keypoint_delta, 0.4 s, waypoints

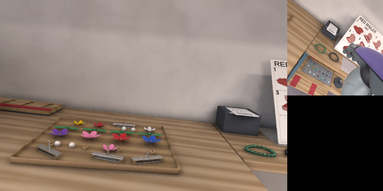R 341 -19 303, 0 100 0, 20 0 98, 93, tips 15 -37 105, 21 129 100, 4 131 104, -13 131 101, -32 124 77. Base. Camera 225, 1 16 99, 100 -9 0

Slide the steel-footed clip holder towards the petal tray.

R476504512t500513510i500490509m500489509r500489510l504489513
